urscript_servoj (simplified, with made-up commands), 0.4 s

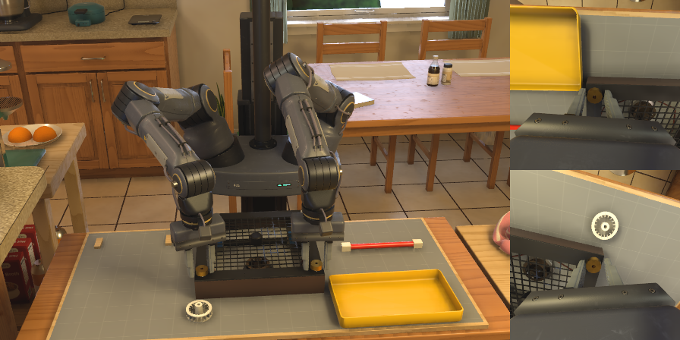R joints 11 65 40 60 -58 77 -170, 621 -142 832, 0 0 -100, 37 -93 0, 35. L joints -36 72 -59 64 38 67 169, 605 116 832, 0 0 -100, 1 -100 0, 35. Torso joints 465. Base. Camera 1688 1 1592, -90 -2 -44, -1 100 -2
right: servoj([0.1887, 1.1400, 0.6989, 1.0475, -1.0110, 1.3366, -2.9604])
right: rq_move(174)
left: servoj([-0.6249, 1.2552, -1.0273, 1.1227, 0.6638, 1.1638, 2.9549])
left: rq_move(174)
set_torso([0.465])
set_base([0.000, 0.000, 0.0000])

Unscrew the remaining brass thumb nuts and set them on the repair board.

right: servoj([0.1445, 1.1185, 0.6031, 1.0400, -0.9306, 1.3073, -2.3557])
left: servoj([-0.5912, 1.2087, -0.9198, 1.1204, 0.5462, 1.1313, 2.3858])
set_base([0.000, 0.000, 0.0003])
